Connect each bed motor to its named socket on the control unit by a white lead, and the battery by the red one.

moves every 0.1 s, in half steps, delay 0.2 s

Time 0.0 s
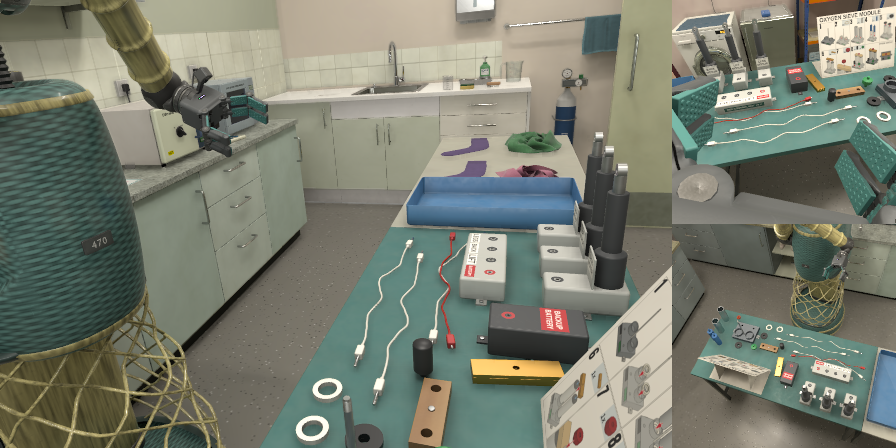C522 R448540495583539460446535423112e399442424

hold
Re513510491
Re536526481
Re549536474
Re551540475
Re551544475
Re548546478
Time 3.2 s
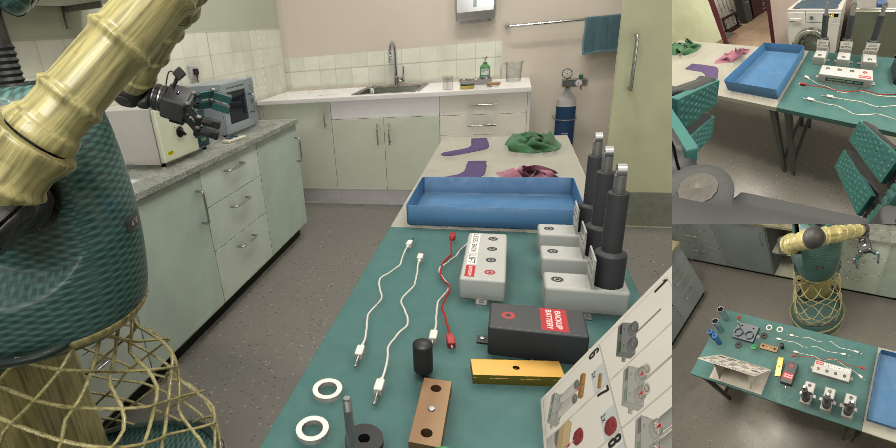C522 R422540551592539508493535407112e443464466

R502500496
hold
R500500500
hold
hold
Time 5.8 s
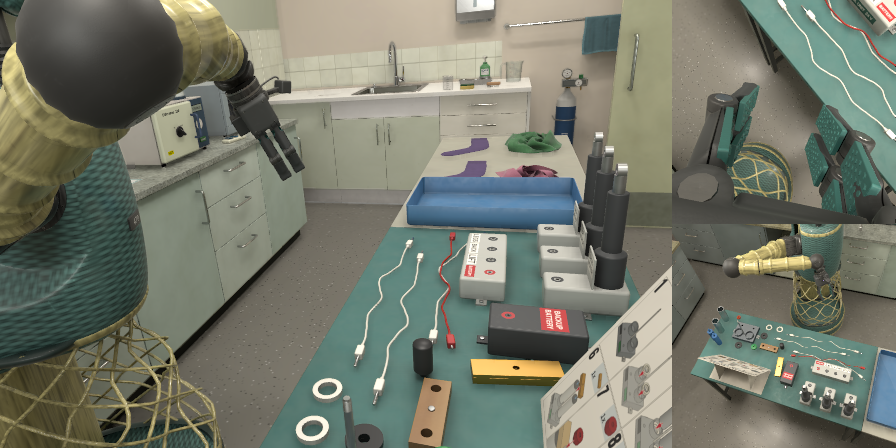C522 R467556482531592526532516406057e450500347

R556544419482470516500
R553544423483468514491e491544471
R551546426483468512500e496540480
R551546428483468510500e497532486
R549546432483468510500e501526492
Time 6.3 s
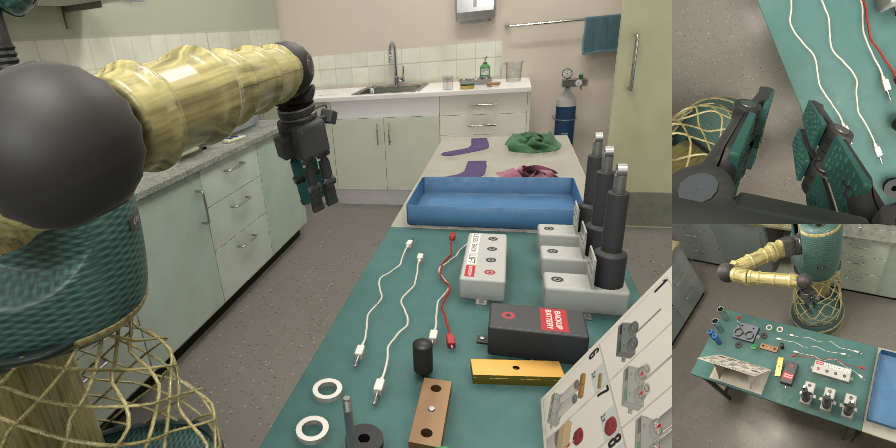C522 R482568460509598517555510417025e445515334

R546546436483466508500e504522498
R544546440483466506500e506520501
R539544443484466504500
R537544447484466504500
R535544453484466502500
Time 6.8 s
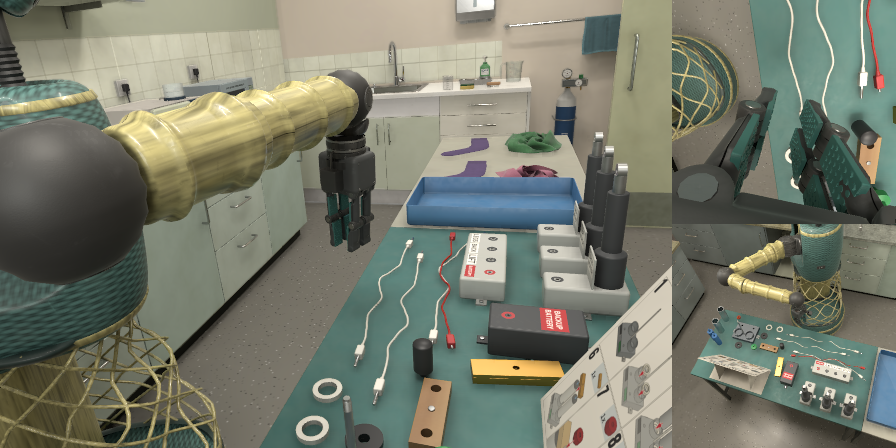C522 R495581441496600504577506436025e445522331

R534546455484464502500
R532550457484464500500
R530556463486472499500
R527562468490480499500e508528501
R518554478494488499500e504526498
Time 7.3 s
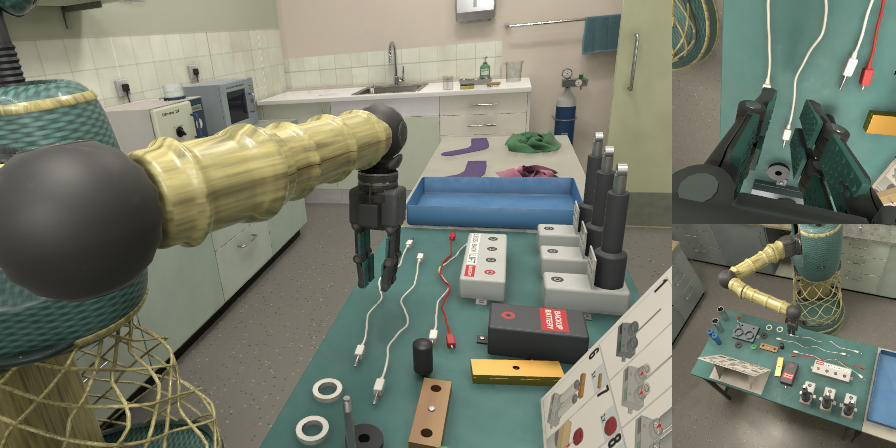C522 R505594427493599488593502464025e447526332

R507542489
R502520498
R500504502
hold
hold
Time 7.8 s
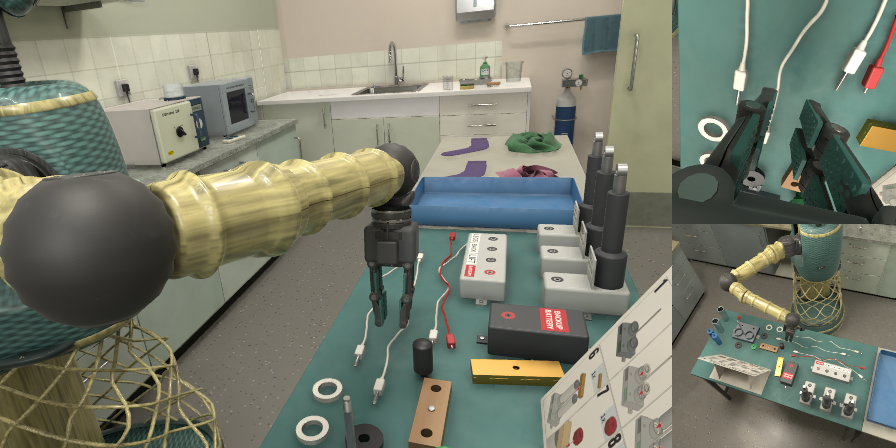C522 R509607422495598482596500474025e448531332

hold
hold
hold
R500498504
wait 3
R487508505
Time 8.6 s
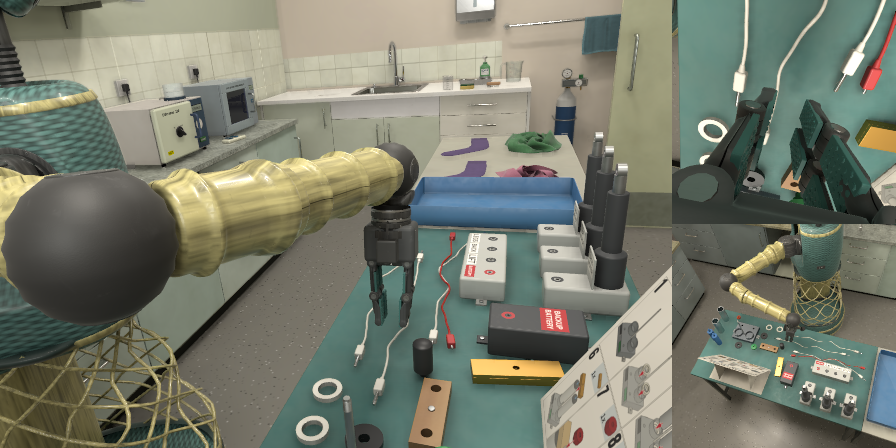C522 R509607422495598482596500474025e448531332

R475520512
R464530517500498500500
R458536520
R456534520
R462530517
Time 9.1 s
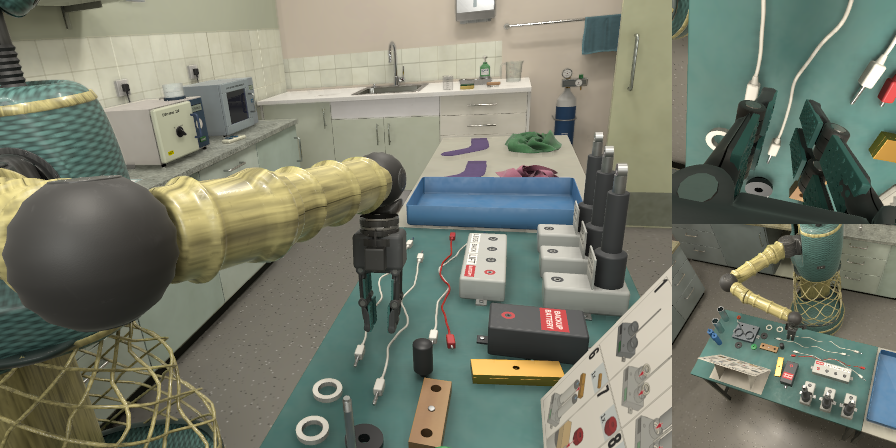C522 R503612425496598482597500474025e448532332

R473522513
R481516510
R489506505
hold
hold
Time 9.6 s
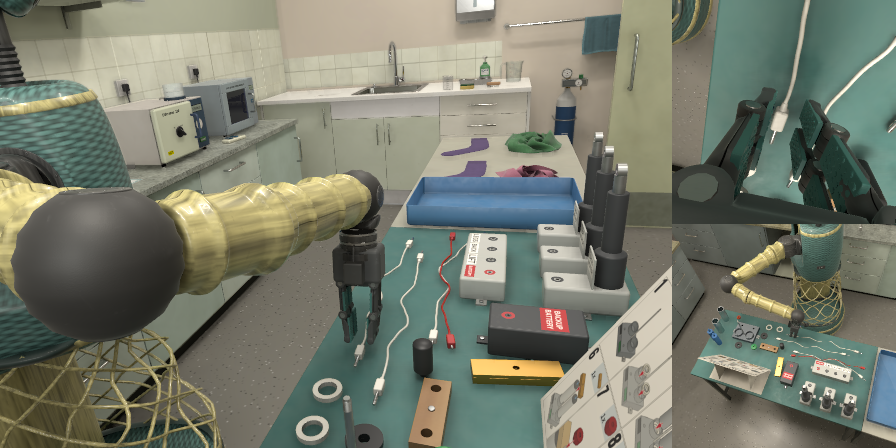C522 R496618428495598482597500474025e448535332

R500500500
hold
hold
hold
R500500500
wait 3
R500516502e504512502
R502530502e506520503
R502534502
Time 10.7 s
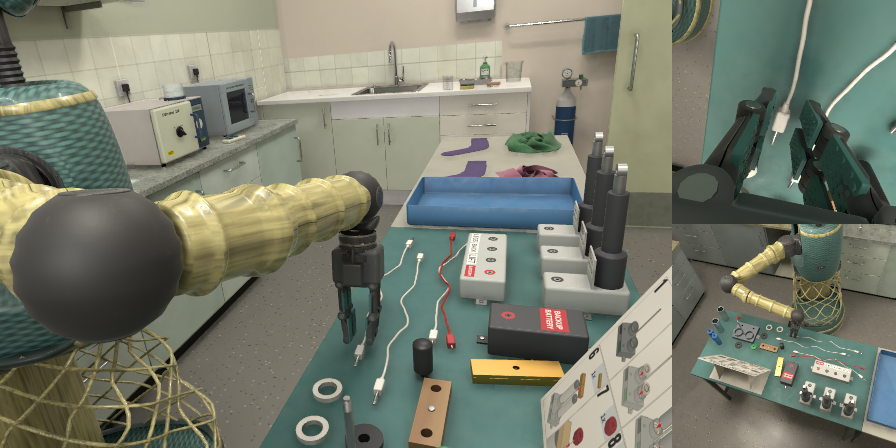C522 R495619428495598482597500474025e448535332

R502526500
hold
R500514500500500500490
R500514500498500502490
R500514500498500502478
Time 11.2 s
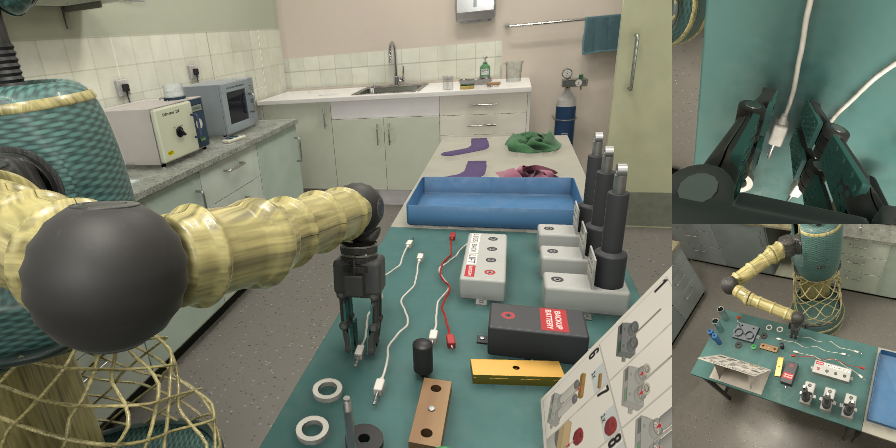C522 R496623428496598483597500474025e449538332

hold
hold
hold
R498512500
hold
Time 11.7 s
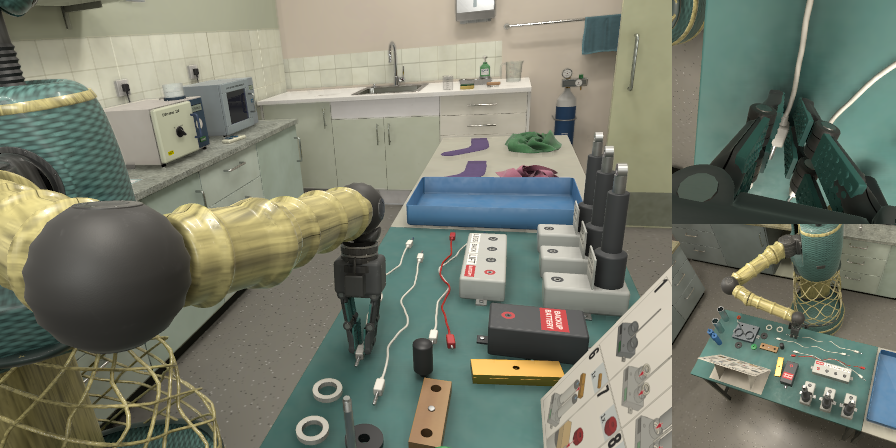C522 R496624429495598482597500474013e449538333

hold
R502488502
R507462507500500500500
R523432516506506497500
R534418525515512495500e494480497
R540432528521516494500
R542450528525520490500
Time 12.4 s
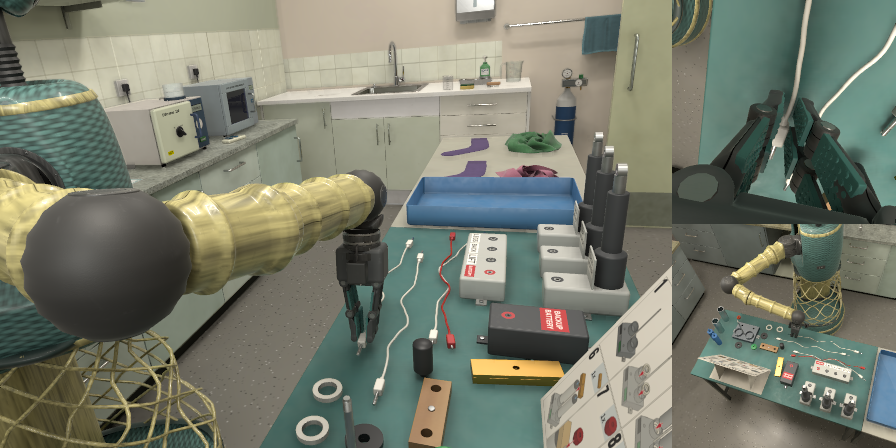C522 R498616430496599484596500473012e449534333

R543462530527522489500
R545466530527522487500
R549468533528522485500
R553470533526522484500
R555474535526522484500
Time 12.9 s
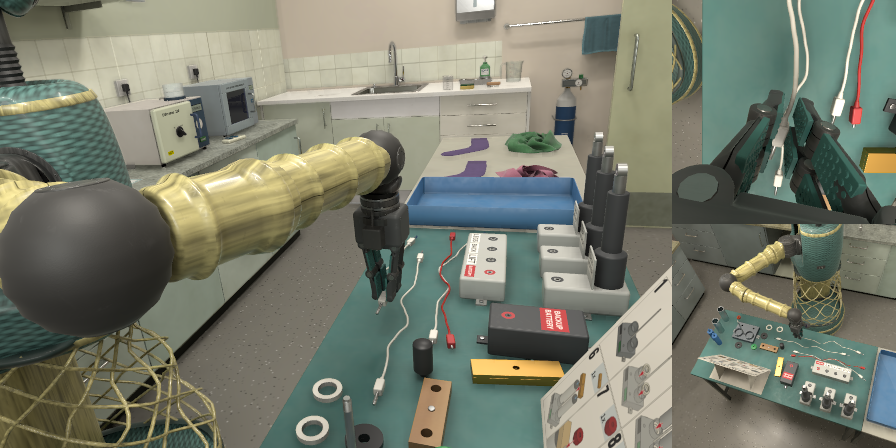C522 R510602438503600507590500455012e447533331

R559476538526522482500e502514500
R561478540524524480500e506516503
R563480540524524478500
R565482540522522478500
R567482540522522478500
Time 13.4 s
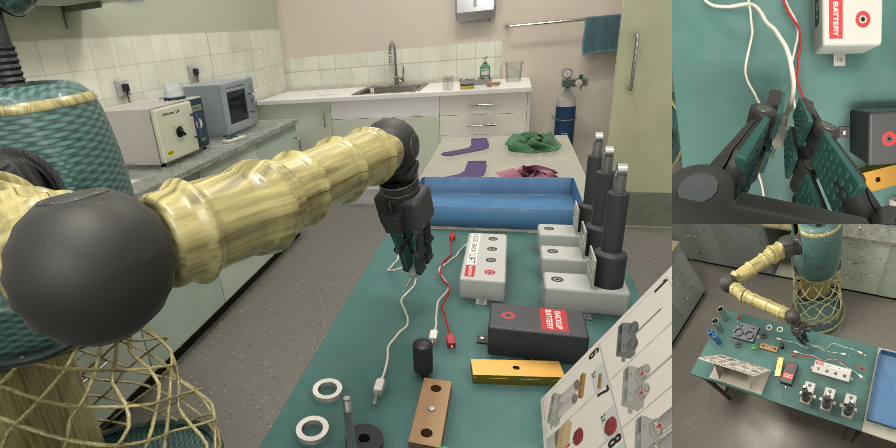C522 R525595448521594527578500438012e448535331

R567484540520522476500
R568488543520522476500
R567490540518522476500e524520524
R568490541519524474500e527528529
R568492541517524471500e529530531
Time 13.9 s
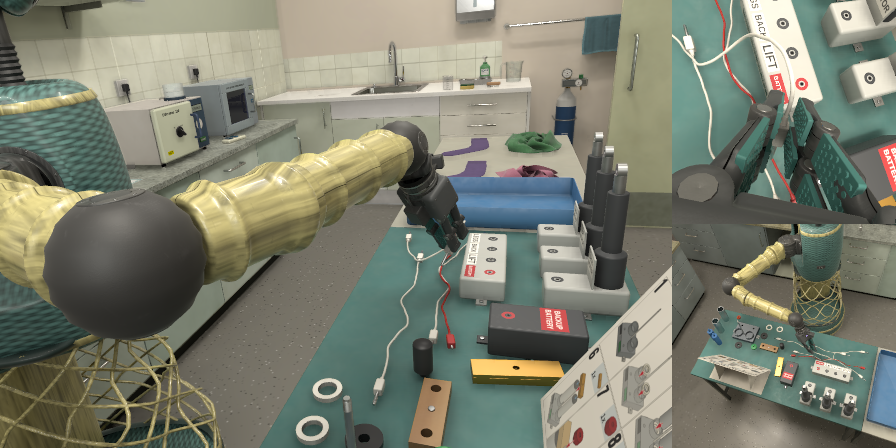C522 R543590459545581537563500423012e452537336

R567494538515522471500e531530535
R565496538515522471500e532538539
R565496536515522471500e532548539
R563500534513524471500
R561502534511524469500
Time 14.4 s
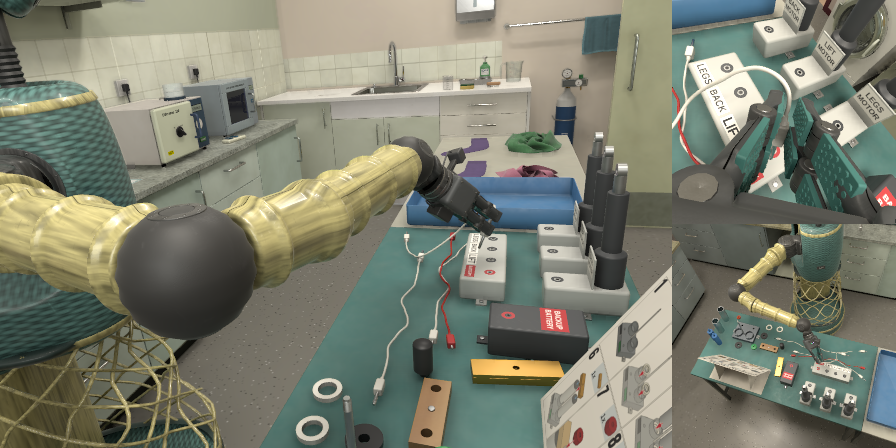C522 R562588469570562536546500411012e460545345

R557504532509524469500
R555504529507524469500
R554506527507522469500
R554506527507522471500
R556512525504520474500e526558567
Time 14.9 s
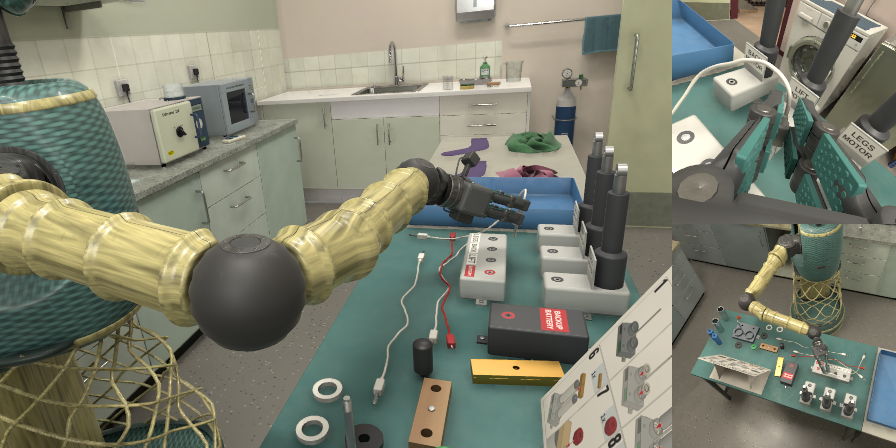C522 R578588478590538524526500403012e469559359

R556516523502516478500
R547518516501508486500
R531516511
R516510505
R504504502
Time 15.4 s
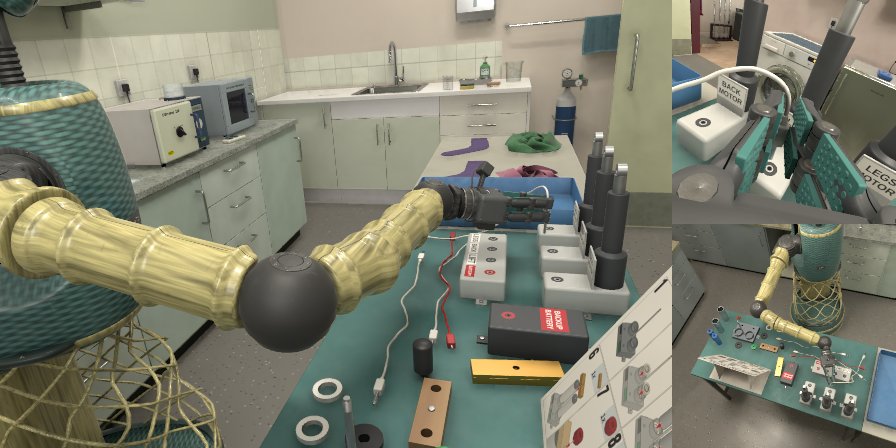C522 R593592484598518511511500401012e475571374

hold
hold
hold
R500508500498502500500
R498516498
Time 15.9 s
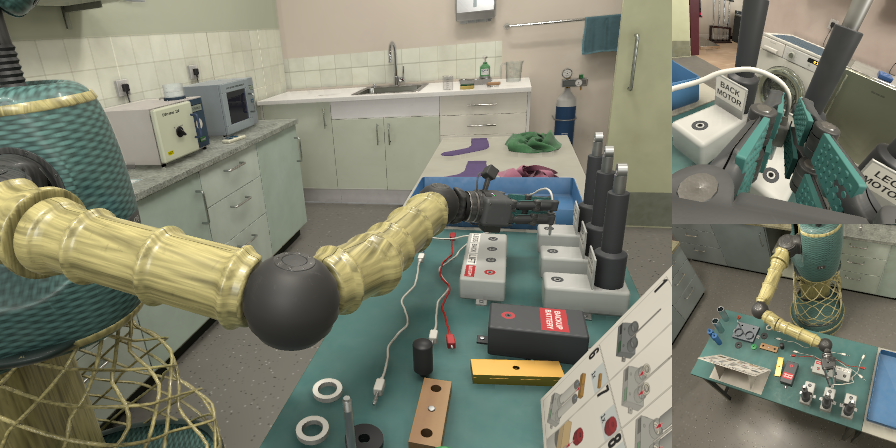C522 R595593485598518511511500401012e476572376

R498518498
R500512498
R500506500
hold
hold
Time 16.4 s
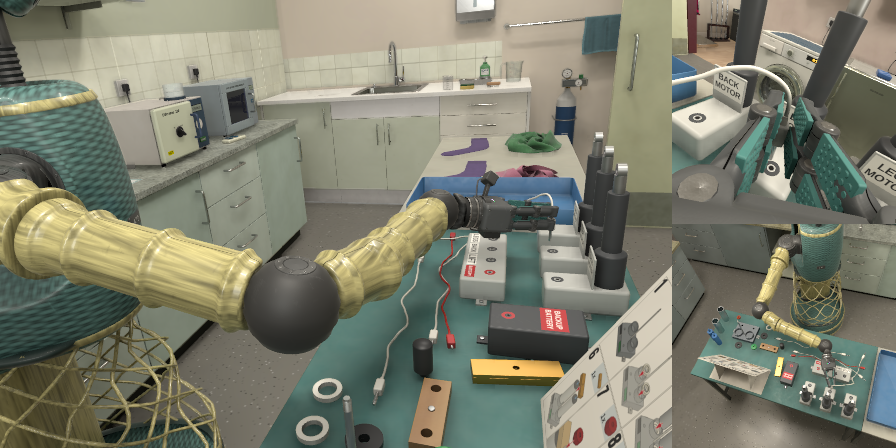C522 R595596484598518510510499401012e475573376

hold
hold
hold
hold
hold
